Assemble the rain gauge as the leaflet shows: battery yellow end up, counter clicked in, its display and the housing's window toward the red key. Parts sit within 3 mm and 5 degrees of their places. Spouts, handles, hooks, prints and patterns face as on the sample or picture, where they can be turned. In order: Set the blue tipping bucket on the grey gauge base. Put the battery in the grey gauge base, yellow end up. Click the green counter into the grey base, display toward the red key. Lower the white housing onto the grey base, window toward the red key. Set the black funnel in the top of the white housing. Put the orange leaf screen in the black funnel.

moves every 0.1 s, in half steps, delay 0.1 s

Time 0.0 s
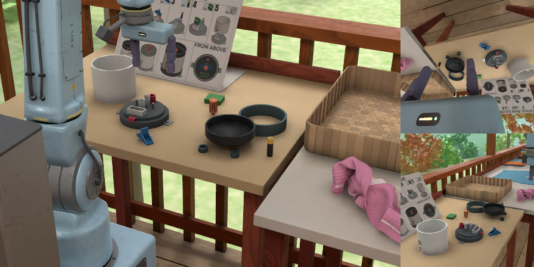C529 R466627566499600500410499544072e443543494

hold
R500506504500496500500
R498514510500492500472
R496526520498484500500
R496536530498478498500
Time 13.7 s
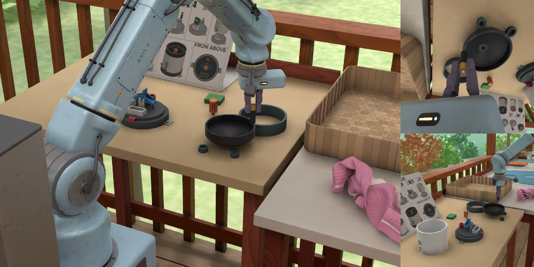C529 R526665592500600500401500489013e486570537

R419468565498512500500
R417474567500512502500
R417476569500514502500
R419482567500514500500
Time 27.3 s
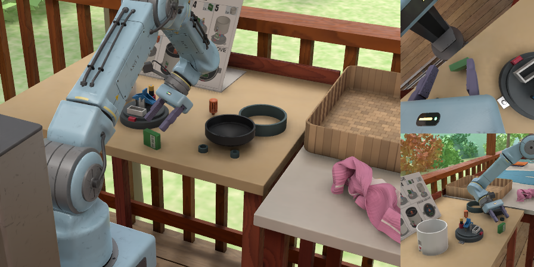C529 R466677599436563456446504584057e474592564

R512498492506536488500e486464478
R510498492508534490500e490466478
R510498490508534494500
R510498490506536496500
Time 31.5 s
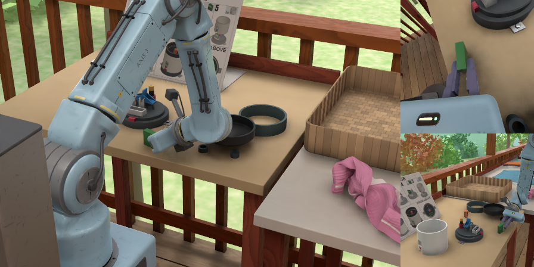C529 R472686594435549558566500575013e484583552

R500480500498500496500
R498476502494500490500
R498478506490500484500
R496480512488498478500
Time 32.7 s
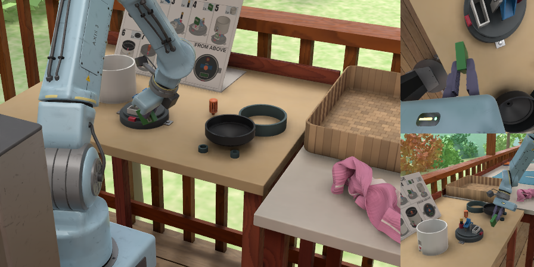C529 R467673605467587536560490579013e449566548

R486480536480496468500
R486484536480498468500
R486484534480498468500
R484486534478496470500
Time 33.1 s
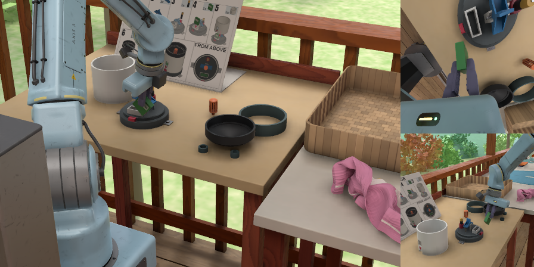C529 R464669612488597521555489583013e432568551

R486486534478496470500
R486490532478496470500
R486490530478496470500
R488494530476496470500
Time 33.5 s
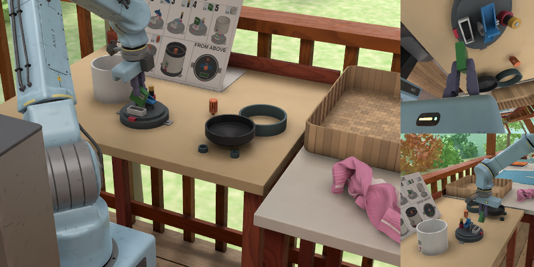C529 R461666619510599505550491586013e417577556

R490498528476496470500
R490502522478496472500
R492506518480496474500
R496510512482496478500
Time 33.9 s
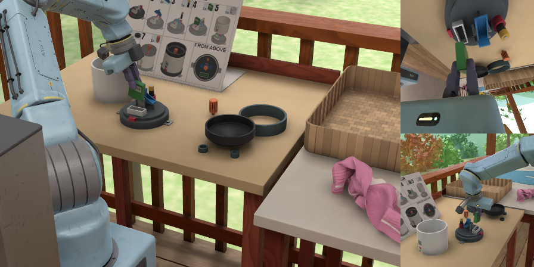C529 R458666625532594488546495589013e407589563

R500514506486498484500
R500518502492500490500
R500518500496500496500
R500512500
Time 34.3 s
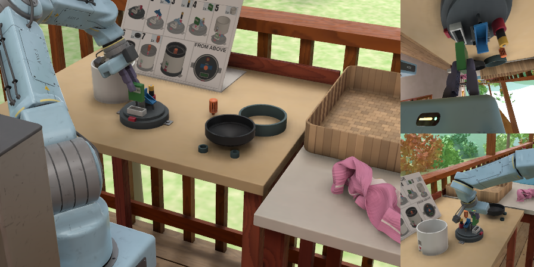C529 R458669627544587479544499590013e403598567

hold
hold
hold
R500510498
R500518494
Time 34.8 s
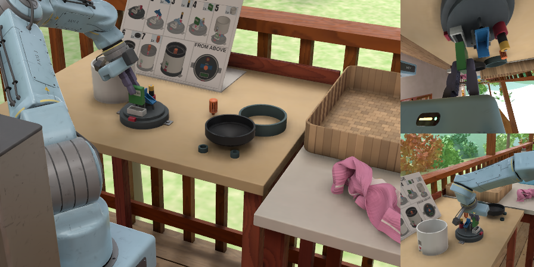C529 R458670627544587479544499590013e403599567

R498518496498500500500
R498514500
R500514500
R500514500
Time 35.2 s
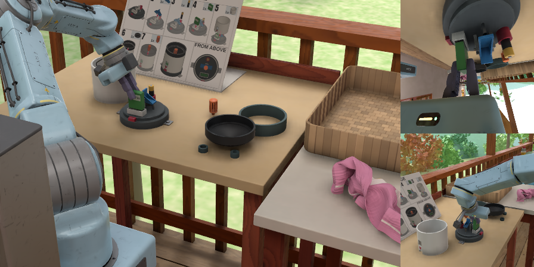C529 R458674626544587478544500590013e402601568

R500514500
R500516500
hold
hold
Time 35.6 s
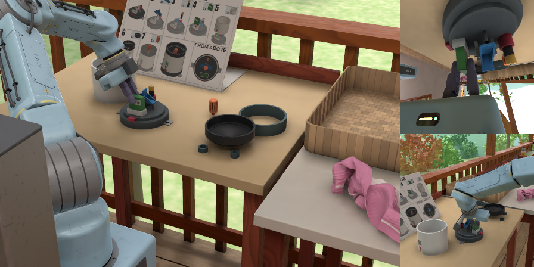C529 R458677626544587478544500590013e402602569

hold
R500508500
R500512500
R500516500
R502520500
R502520500
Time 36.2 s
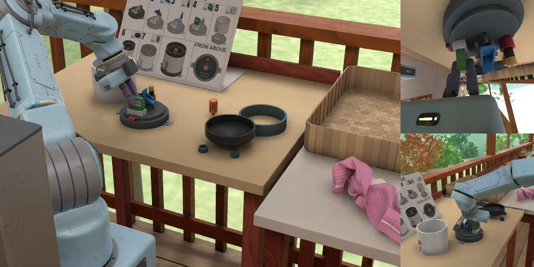C529 R457677626544587478544500590013e402603569

hold
hold
R500512500
R500504500502500500510
R500504500502500500508
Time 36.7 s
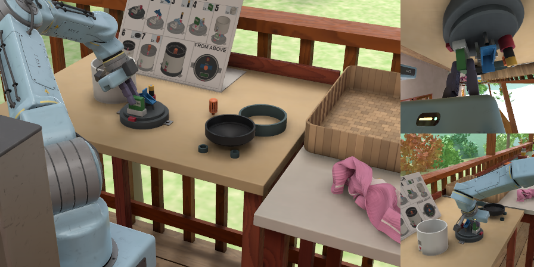C529 R457677626544587478544500590013e402603569

hold
R500500498
hold
R500500500
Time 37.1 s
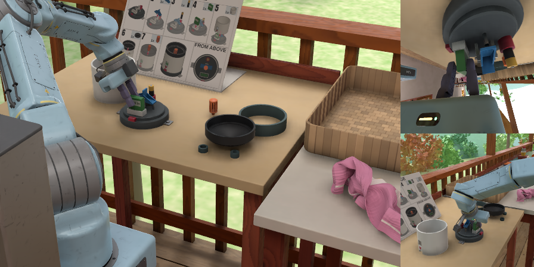C529 R458678626544587479544499590021e402603569

R502500502
hold
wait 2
R498486502
R498472502
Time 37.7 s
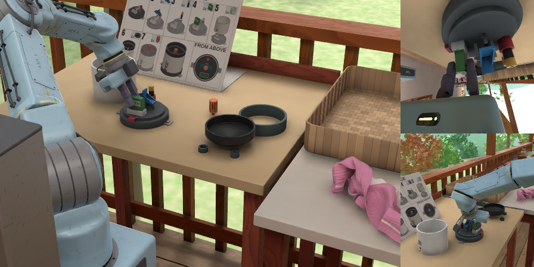C529 R458678626544587479544499590021e402603569

R496464502500500502500
R494464502
R494468506500496506500
R490474512500490512497
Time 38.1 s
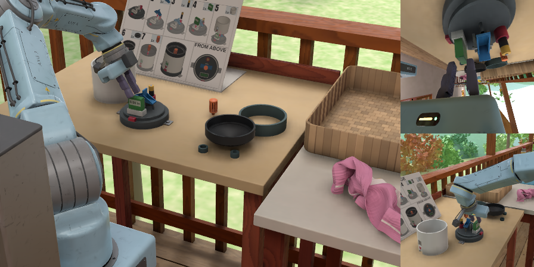C529 R457671627544587479544500590021e403599568

R486476524500486518500
R480476534500484522500
R473478542502482526500
R469480548504480528500
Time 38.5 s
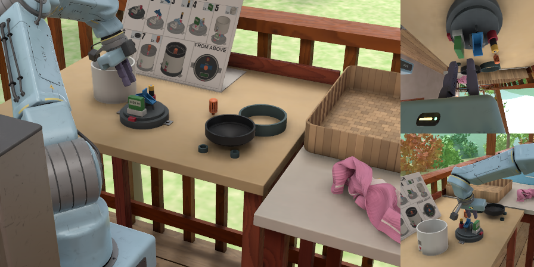C529 R454665632534592482535505594018e408595567

R467484552504478528500
R467490554504478526500
R467494556506478526500
R469498552508478526500
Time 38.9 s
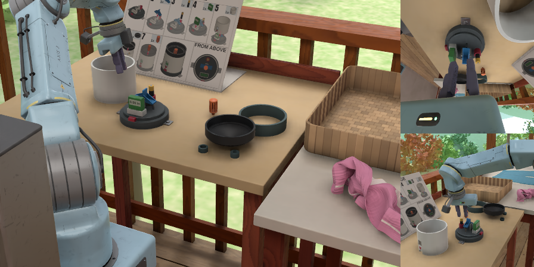C529 R447661643517598489518508598018e418595571

R471502550508478526500
R473506542508480522500
R480512532508484518500
R486514520506488516500
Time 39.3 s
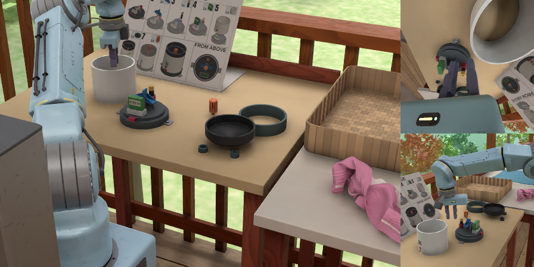C529 R440661653500600496501504600018e426601575

R492516514506490512500
R496514508504494508500
hold
hold
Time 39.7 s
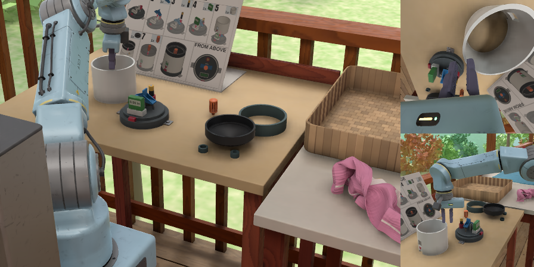C529 R438664657491600500494500600018e430603577

hold
R498516500
R498530500
R498538498
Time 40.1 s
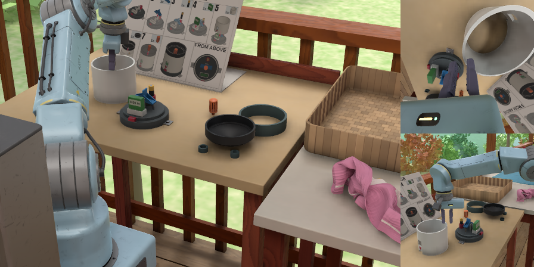C529 R438665657490600500494500600018e430604577

R500534498
R500526498500498500500
R500518496
R500508496
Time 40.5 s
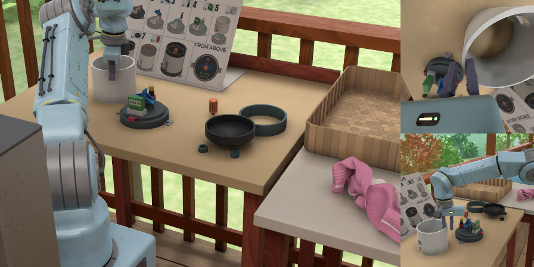C529 R438673656490600499493500600018e429606578

hold
hold
R502500500500500500482
hold
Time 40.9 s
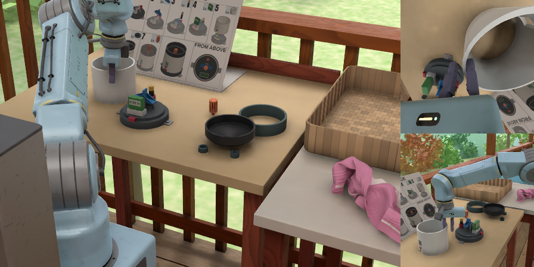C529 R438674656490600500493500600018e429605578

hold
hold
hold
hold
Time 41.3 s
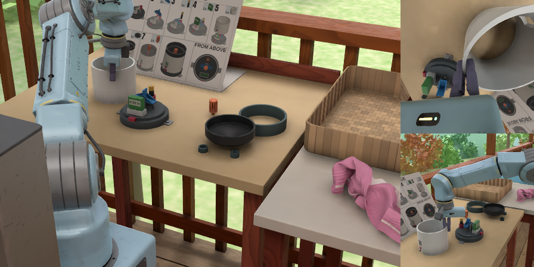C529 R438674656490600499493500600004e429606578

R500488500
R500476500500498500500
R500472500502492500500
R504476500502484500500
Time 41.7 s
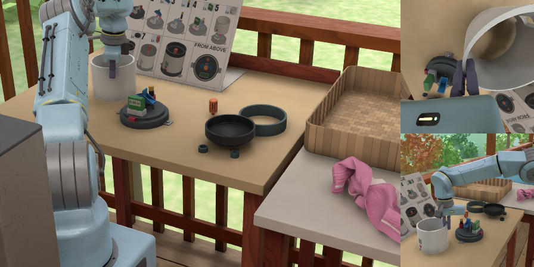C529 R438671656490600499491501600004e429605577

R508476498502476498500
R512474494504470498500
R516472490504466498500
R522472490502466498500
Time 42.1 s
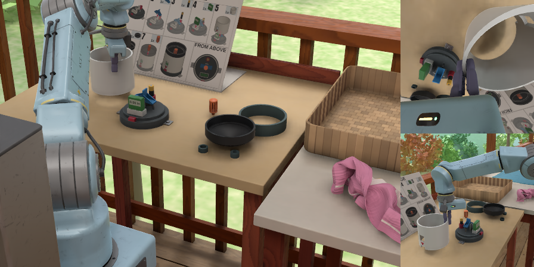C529 R440666655492600499472499596004e430602576

R524472490502464498500
R526472488502464498500
R526474486502464500500
R528476486500464500500e512484492
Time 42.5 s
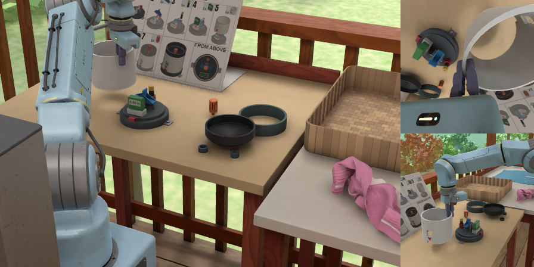C529 R445660652494600498447499585004e434597574

R528476486500464498500
R528478486502464498500
R530478484502464500500
R530478484500464500500
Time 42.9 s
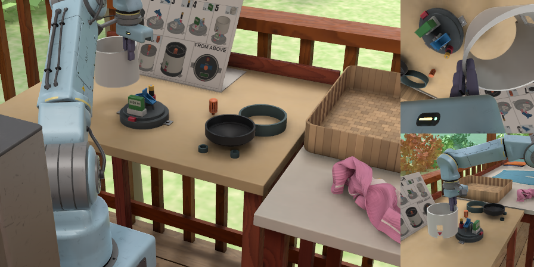C529 R452656649496600496426499567004e436593572

R528478486500464500500
R530480486500464500500
R530484484500464500500
R530484484500464500500
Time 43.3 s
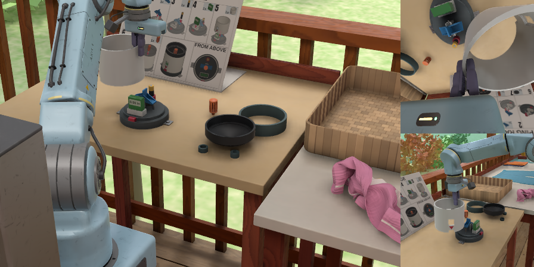C529 R458652646497600495410500543004e441589570

R528484486500464502500
R530486486498464502500
R528486486498464500500
R526488486500464500500
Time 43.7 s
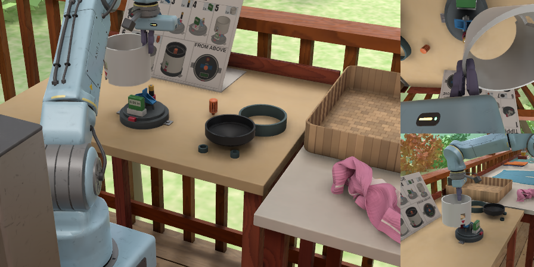C529 R465649642499600494401500517004e445586567

R526492486500464502500
R526494486498464502500
R524496488498464502500
R520500490498464502500
